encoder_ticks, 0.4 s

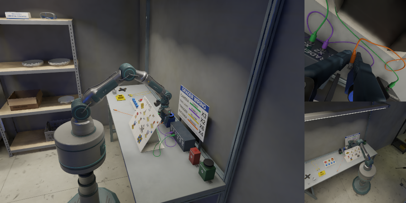R joints -20 49 81 0 51 -14, 632 217 99, -3 -1 -100, -56 83 0, 11. Torso joints 281. Base. Camera 467 -1185 957, 4 90 -43, 100 -3 3
1821,2606,2975,2045,2629,1886,11,281,0,0,2048

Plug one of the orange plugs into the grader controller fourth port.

1939,2610,2983,2089,2602,1855,0,281,0,0,2048
